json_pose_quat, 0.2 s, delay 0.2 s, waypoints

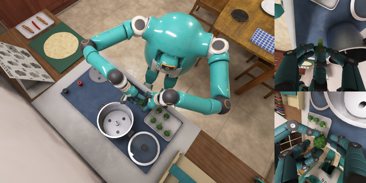R 445 -78 214, 5 60 -80, -4 -80 -60, 53, tips 0 -36 145, 12 35 147, -12 35 147. L 443 -63 216, -2 -48 -88, 100 -5 0, 33, tips 0 26 145, 12 -24 146, -12 -25 147. Base. Camera 731 -32 1028, -39 -10 -92, -33 94 4
{"right": {"position": [0.445, -0.078, 0.214], "rotation": [0.317, -0.948, 0.029, -0.019], "gripper": 0.053, "thumb": [0.000, -0.036, 0.145], "index": [0.012, 0.035, 0.147], "middle": [-0.012, 0.035, 0.147]}, "left": {"position": [0.443, -0.063, 0.216], "rotation": [0.170, 0.701, 0.669, -0.179], "gripper": 0.033, "thumb": [0.000, 0.026, 0.145], "index": [0.012, -0.024, 0.146], "middle": [-0.012, -0.025, 0.147]}, "base": [0.000, 0.000, 0.000]}

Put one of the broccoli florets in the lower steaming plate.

{"right": {"position": [0.446, -0.078, 0.214], "gripper": 0.029, "thumb": [0.000, -0.024, 0.145], "index": [0.012, 0.023, 0.147], "middle": [-0.012, 0.023, 0.147]}, "left": {"position": [0.444, -0.064, 0.215], "rotation": [0.171, 0.696, 0.674, -0.179], "gripper": 0.019, "thumb": [0.000, 0.018, 0.143], "index": [0.012, -0.018, 0.145], "middle": [-0.012, -0.018, 0.145]}, "base": [-0.001, 0.000, 0.000]}
